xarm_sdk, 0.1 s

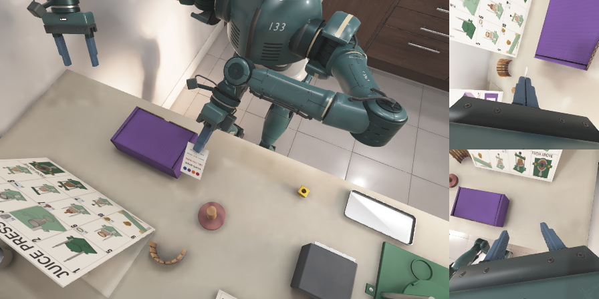R 490 -341 1066, 42 28 -86, 53 -85 -2, 66. L 504 68 1023, 72 -8 -69, -70 -11 -71, 0. Base. Camera 714 274 1604, -37 -23 -90, -56 83 2
right.set_servo_cartesian([490.0, -341.4, 1066.0, -178.8, -30.4, 31.7])
right.set_gripper_position(508)
left.set_servo_cartesian([503.6, 68.2, 1023.1, -134.4, -7.5, -88.8])
left.set_gripper_position(2)
base.move(0.0, 0.0, 0.0)

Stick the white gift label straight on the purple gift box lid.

right.set_servo_cartesian([489.9, -341.4, 1066.1, -178.8, -30.5, 31.7])
left.set_servo_cartesian([503.6, 14.8, 1022.0, -134.3, -7.6, -89.0])
left.set_gripper_position(0)
base.move(0.0, 0.1, 0.0)
